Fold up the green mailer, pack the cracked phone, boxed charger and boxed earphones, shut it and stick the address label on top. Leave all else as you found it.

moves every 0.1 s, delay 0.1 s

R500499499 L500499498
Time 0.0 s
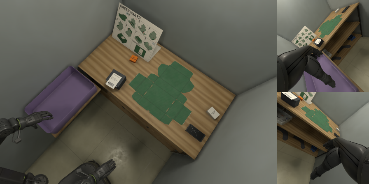C572 R457755216500600500579500561080t513490603i518589604m503590605r489590602l476588586e451708126 L368733278500600500421500439081t513510603i518411604m503410605r489410602l476412586e304719214

L502501499
L508508500500503502500
L520520503499506504500e505507521
R500500498 L533536504498511506500e508514536
L546551504498515506500e511524549
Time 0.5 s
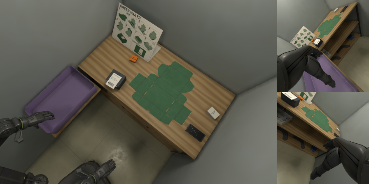C572 R457754216500600500579500561080t513490603i518589604m503590605r489590602l476588586e451708126 L372737278497600499418498442081t513510603i518411604m503410605r489410602l476412586e306721220

L554564501499519505500e513534557
L558572495499521503500e514547562
L558575488500522498500e513562562
L553574483501520493500e511576557
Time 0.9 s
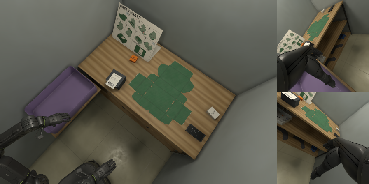C572 R457755216500600500579500561080t513490603i518589604m503590605r489590602l476588586e451708126 L390759279490599499408490462081t513510603i518411604m503410605r489410602l476412586e311734240

L545568481501517487500e507588547
L533559482502511482500e500595532
Re501501501 L520549485503505479500e493597516
L508538490504498477500e488594500
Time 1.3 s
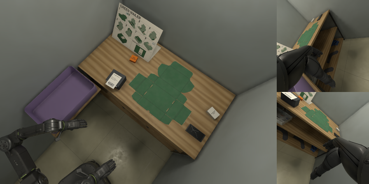C572 R457755216500600500579500561080t513490603i518589604m503590605r489590602l476588586e451708126 L406782273504600501402504480081t513510603i518411604m503410605r489410602l476412586e312764253

L496528496504493479500e483583487
L487521502504490481500e482568478
L482515505504488485500e481554474
L481511505504489489500e484540475
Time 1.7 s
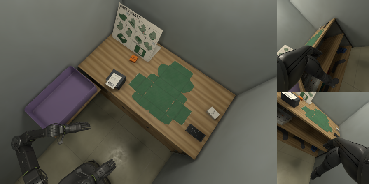C572 R457755216500600500579500561080t513490603i518589604m503590605r489590602l476588586e451708126 L406792273528596507408529473081t513510603i518411604m503410605r489410602l476412586e306790247

L484507504503491493500e487526480
Le493513489
L496501500
hold
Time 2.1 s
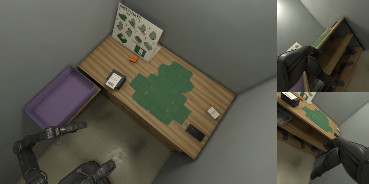C572 R457755216500600500579500561080t513490603i518589604m503590605r489590602l476588586e451708126 L401795275535593513414537466081t513510603i518411604m503410605r489410602l476412586e302797242

hold
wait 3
L500498498
hold
hold
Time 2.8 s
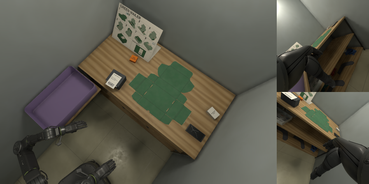C572 R457755216500600500579500561080t513490603i518589604m503590605r489590602l476588586e451708126 L401795274535593513414537465081t513510603i518411604m503410605r489410602l476412586e302797242

hold
L506496503
L516493509501501499500
L531489518501503499500
L545486524501505499500
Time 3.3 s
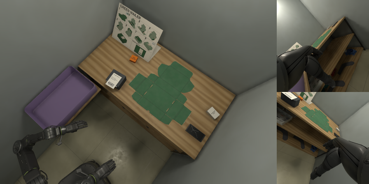C572 R457755216500600500579500561080t513490603i518589604m503590605r489590602l476588586e451708126 L404793276535593513414537466081t513510603i518411604m503410605r489410602l476412586e305791246

L556489525500506499500
L563493522501506498500
L565502514501507497500e554419521
L566511504501508497500
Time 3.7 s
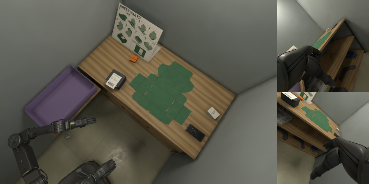C572 R457755216500600500579500561080t513490603i518589604m503590605r489590602l476588586e451708126 L423790284536593510411537473081t513510603i518411604m503410605r489410602l476412586e318760255

L562523490501509496500
L553532478501509496500
L534540466501509496500
L514543456501510497500
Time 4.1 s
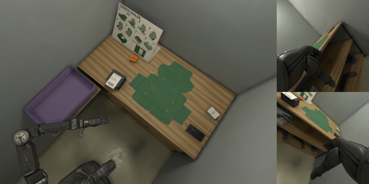C572 R457755216500600500579500561080t513490603i518589604m503590605r489590602l476588586e451708126 L443798282540592507410540482081t513510603i518411604m503410605r489410602l476412586e336750259

L490541450500510497500
R499499499 L471536451500509497500
L456528456500507498500e453537492
L451522461501506498500
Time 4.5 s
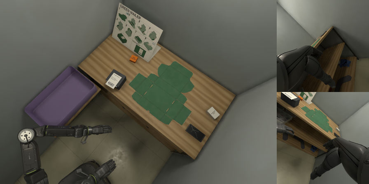C572 R457755216500600500579500561080t513490603i518589604m503590605r489590602l476588586e451708126 L440812266543590504410543493081t513510603i518411604m503410605r489410602l476412586e327762260

L457515468500505499500
L468510476499504499500
L500500502500500500500
L500500502
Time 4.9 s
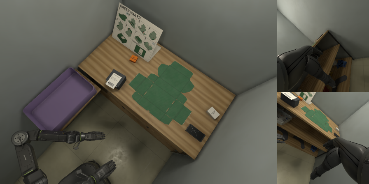C572 R457754215500600500579500561080t513490603i518589604m503590605r489590602l476588586e451708126 L430815258544590504411545497081t513510603i518411604m503410605r489410602l476412586e319767257

hold
R499499502
hold
L500500501
L500497501
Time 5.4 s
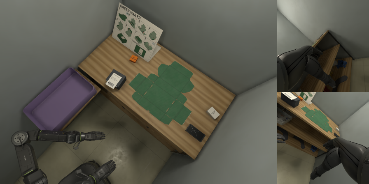C572 R457754215500600500579500561080t513490603i518589604m503590605r489590602l476588586e451708126 L430814258545589504411545497081t513510603i518411604m503410605r489410602l476412586e318767257

L501494501500500500500
L502492500
L501493499
hold
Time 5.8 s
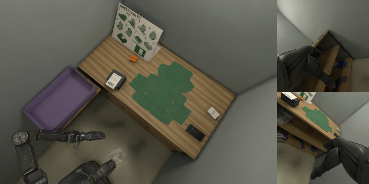C572 R457755216500600500579500561080t513490603i518589604m503590605r489590602l476588586e451708126 L431813259545589504411545497081t513510603i518411604m503410605r489410602l476412586e319766257

hold
hold
hold
R500499499 L500498499
R500496499e500497501 L500495499e501495500
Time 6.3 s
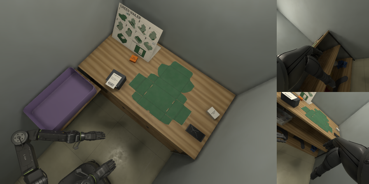C572 R457754216500600500579500561080t513490603i518589604m503590605r489590602l476588586e451708126 L431812259545589504411545497081t513510603i518411604m503410605r489410602l476412586e318766257

R500491499e500492501 L500491499e501491500
R500486498e500487501 L500487499e501486500
R500482498e501482501 L499482499e501482500
R500478498e501478501 L499478499e501478500
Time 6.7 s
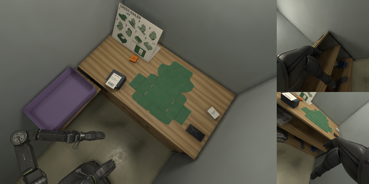C572 R457751216500600500579500561080t513490603i518589604m503590605r489590602l476588586e451704126 L431809259545589504411545497081t513510603i518411604m503410605r489410602l476412586e318762257

R499474498e501475501 L500473499e500474500
R499470499e500474501 L500470499e500472500
R500468499e499474501 L500467499e500471500
R500470499e499474501 L500469499e500472500
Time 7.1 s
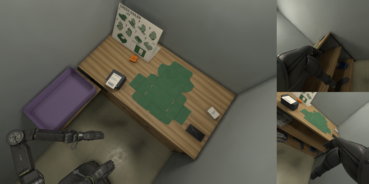C572 R457742216500600500579500561080t513490603i518589604m503590605r489590602l476588586e451695126 L431800259545589504411545497081t513510603i518411604m503410605r489410602l476412586e318753257

R500471498e500474501 L500471498e500473500
R500473498e500474501 L499473498e500473500
R500473498e501474501 L499473499e500473500
R500473498e500474501 L500472499e501473500
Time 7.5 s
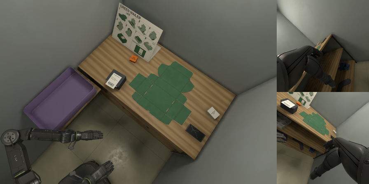C572 R457732216500600500579500561080t513490603i518589604m503590605r489590602l476588586e451686126 L431790259545589504411545497081t513510603i518411604m503410605r489410602l476412586e318744256

R499474499e500475501 L500473499e501473500
R500475499e500475501 L500475499e501474500
R500474499e500475501 L500474499e501474500
R500474498e501475501 L500474499e501474500
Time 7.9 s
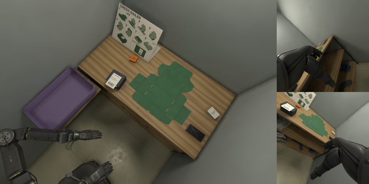C572 R457723216500600500579500561080t513490603i518589604m503590605r489590602l476588586e451677126 L431781259545589504411545497081t513510603i518411604m503410605r489410602l476412586e318735257

R500474498e501475501 L500474498e501474500
R499475498e501475501 L499475498e501474500
R500473498e500474501 L499473498e500473500
R500473498e500474501 L500473499e501473500
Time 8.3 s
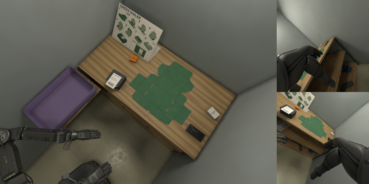C572 R457715216500600500579500561080t513490603i518589604m503590605r489590602l476588586e451668126 L431772259545589504411545497081t513510603i518411604m503410605r489410602l476412586e318726256

R500473498e500474501 L500473499e501473501
R500473498e500474502 L500473499e501473500
R500474499e500474502 L500473498e501473500
R499473499e500474502 L500472498e501472500
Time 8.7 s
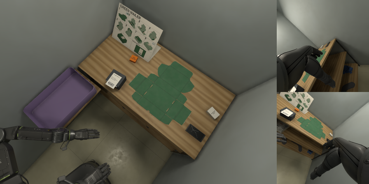C572 R457705216500600500579500561080t513490603i518589604m503590605r489590602l476588586e451659126 L431763259545589504411545497081t513510603i518411604m503410605r489410602l476412586e318717257

R499474498e500474502 L500473498e501473500
R500473498e500474501 L499473499e501473500
R500473498e500474501 L499473499e501473500
R500472498e501474501 L500472499e501473500
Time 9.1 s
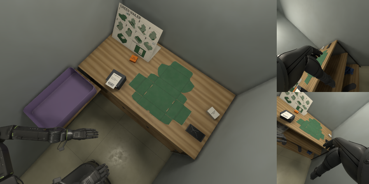C572 R457696216500600500579500561080t513490603i518589604m503590605r489590602l476588586e451650126 L431754259545589504411545497081t513510603i518411604m503410605r489410602l476412586e318708256

R500473498e501474501 L500473498e501472501
R500472498e500474501 L500472498e501472500
R500474498e500475502 L500473498e501473500
R499474498e500475502 L500474498e501474500
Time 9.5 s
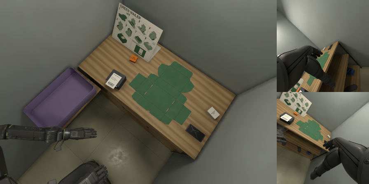C572 R457687216500600500579500561080t513490603i518589604m503590605r489590602l476588586e451641126 L431745259545589504411545497081t513510603i518411604m503410605r489410602l476412586e318699257

R499475498e500475502 L500474499e501474501
R500474498e500475502 L500474499e501473500
R500474498e500475502 L499474499e501474500
R500474498e501475502 L499474498e501474500
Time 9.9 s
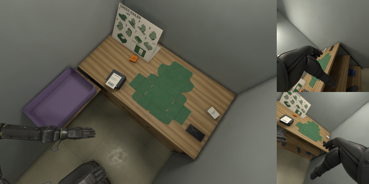C572 R457679216500600500579500561080t513490603i518589604m503590605r489590602l476588586e451632126 L431736259545589504411545497081t513510603i518411604m503410605r489410602l476412586e318690257

R500476498e501475502 L500476498e501474501
R500480498e501475502 L500479498e502474501
R500484498e501480502 L500484498e502479501
R500489498e500487502 L500488499e502486501
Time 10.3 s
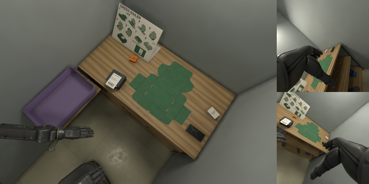C572 R457671216500600500579500561080t513490603i518589604m503590605r489590602l476588586e451624126 L431729259545589504411545497081t513510603i518411604m503410605r489410602l476412586e318682257

R500493499e500494502 Le501493501
hold
L500498498
hold
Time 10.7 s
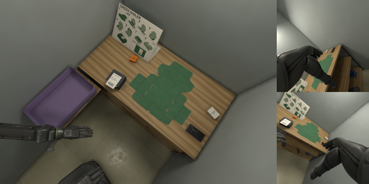C572 R457669216500600500579500561080t513490603i518589604m503590605r489590602l476588586e451622126 L431727259545589504411545497081t513510603i518411604m503410605r489410602l476412586e318681257

hold
hold
B504501500
B511503501
B520505503
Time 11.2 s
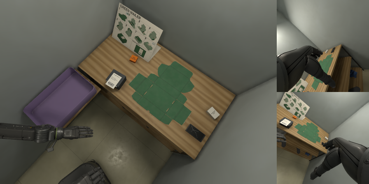C572 R457668217500600500579500561080t513490603i518589604m503590605r489590602l476588586e453622128 L431726259545589504411545497081t513510603i518411604m503410605r489410602l476412586e320681258

B529507505
B538509506
R502501501 B544511506
B549512506
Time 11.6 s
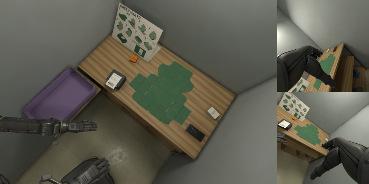C572 R465669229500600500578500562080t513490603i518589604m503590605r489590602l476588586e463622142 L439726272545589505411545496081t513510603i518411604m503410605r489410602l476412586e328680270

B552513507
B555513508
B555513508
B553513508
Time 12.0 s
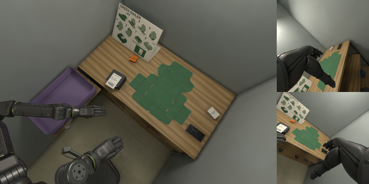C572 R478669250500600500577500564080t513490603i518589604m503590605r489590602l476588586e478622163 L451727292545589506411545494081t513510603i518411604m503410605r489410602l476412586e340681288

B550513507
B546511506
B540509506
B533508505
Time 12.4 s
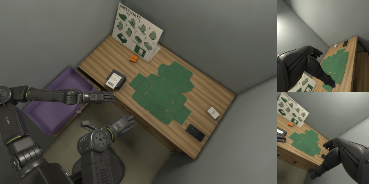C572 R489669270500600499575500566080t513490603i518589604m503590605r489590602l476588586e490622181 L461727311544589506411545492081t513510603i518411604m503410605r489410602l476412586e349681303

B524506504
B515504502
B507502501
B506501501
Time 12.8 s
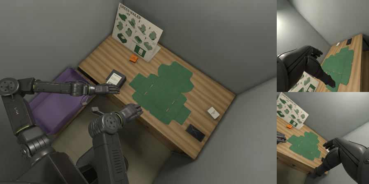C572 R494669279500600499575500566080t513490603i518589604m503590605r489590602l476588586e494622188 L465727320544589507411545491081t513510603i518411604m503410605r489410602l476412586e352681309

B512502502
B521503503
B530505504
B538506506
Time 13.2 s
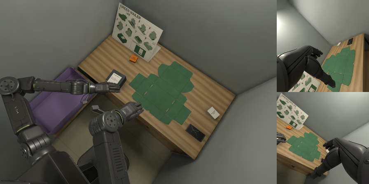C572 R497668283500600500574500567080t513490603i518589604m503590605r489590602l476588586e500622196 L468726324544589508411545490081t513510603i518411604m503410605r489410602l476412586e358680316

B544507507
B549508507
B552509507
B554510508
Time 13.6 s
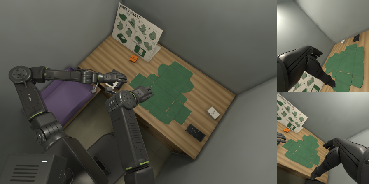C572 R509669302500600500573500568080t513490603i518589604m503590605r489590602l476588586e513622214 L479727342544589508411545488081t513510603i518411604m503410605r489410602l476412586e368680331

B555510509
B554509508
B551508507
B546508507
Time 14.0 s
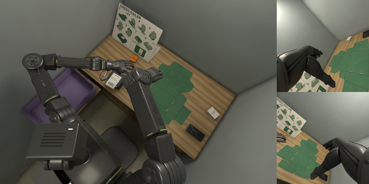C572 R521669323500600499571500570080t513490603i518589604m503590605r489590602l476588586e527622235 L490727363544589509412545486081t513510603i518411604m503410605r489410602l476412586e379681348

B541507507
B534506505
B526505504
B517503503
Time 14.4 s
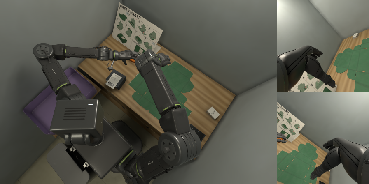C572 R529669338500600500570500571080t513490603i518589604m503590605r489590602l476588586e536622249 L497727377544589510412545485081t513510603i518411604m503410605r489410602l476412586e386681360

B509501501
hold
hold
hold
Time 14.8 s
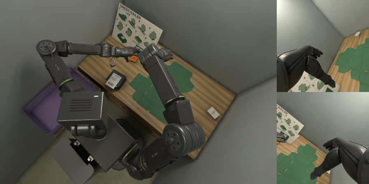C572 R531669341500600500570500572080t513490603i518589604m503590605r489590602l476588586e537622250 L499726380544589510412545484081t513510603i518411604m503410605r489410602l476412586e387681361

hold
hold
hold
hold
